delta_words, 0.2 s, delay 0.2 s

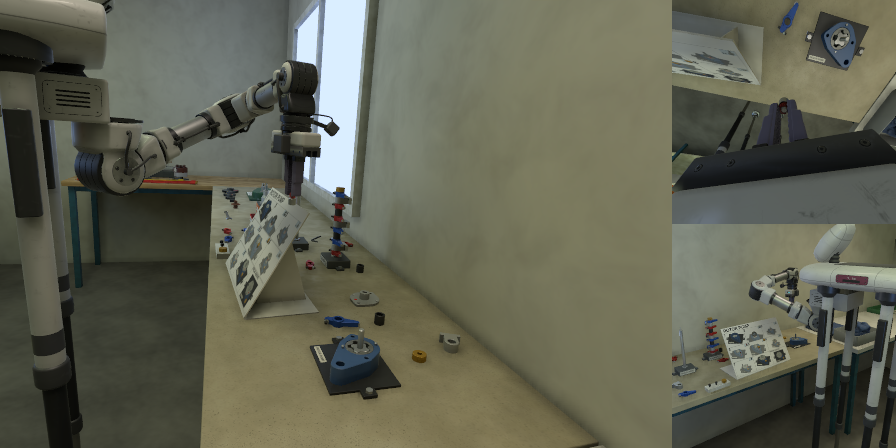R -82 123 845, 0 100 0, 67 0 -74, 12. Base. Camera 456, 2 22 98, 100 -7 0

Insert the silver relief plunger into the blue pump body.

R right 3 down 12 near 13 close 4 B500500500
